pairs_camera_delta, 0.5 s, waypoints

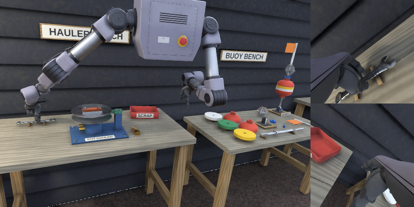R 207 -14 1511, -7 95 31, -27 -32 91, 96, tips 15 -12 123, 26 105 124, 5 106 125, -16 106 122, -40 102 103. L -715 102 1300, -7 95 30, 40 30 -87, 13, tips 15 -30 124, 21 -58 125, 5 -58 125, -12 -43 55, -28 -40 51. Base. Camera 580, 8 -95 -31

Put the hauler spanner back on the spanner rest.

R: position x=+0 y=+0 z=+0 | L: position x=-1 y=+7 z=+2 rotation rx=-0.3 ry=-0.7 rz=+0.4 grip=-13 thumb thumb_x=+3 thumb_y=-21 thumb_z=-7 index index_x=-1 index_y=+13 index_z=-5 middle middle_x=+0 middle_y=+8 middle_z=-4 ring ring_x=+0 ring_y=+0 ring_z=+0 little little_x=+0 little_y=+0 little_z=+0 | base forward=+0 left=+0 turn_left=+0.0
